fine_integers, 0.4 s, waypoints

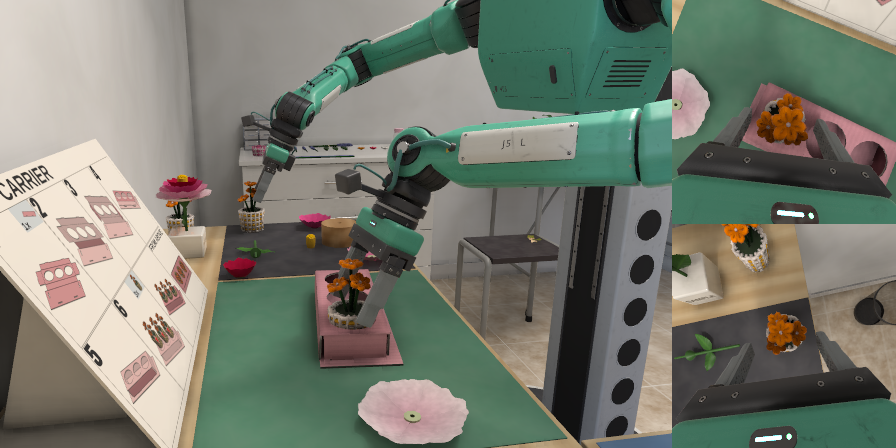R 592 -358 93, 42 -9 -90, -21 -98 0, 86. L 584 244 62, 46 1 -89, 0 -100 -1, 86. Base. Camera 816 843 346, -32 -91 -27, -94 33 0
59154,-35794,9262,30055,-3145,6843,8594,58395,24398,6201,-30451,44,-7397,8598,0,0,0

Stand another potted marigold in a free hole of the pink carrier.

60964,-36099,5365,30043,-3143,6888,8594,55858,24462,11372,-30456,32,-7394,8598,-10,-4,0
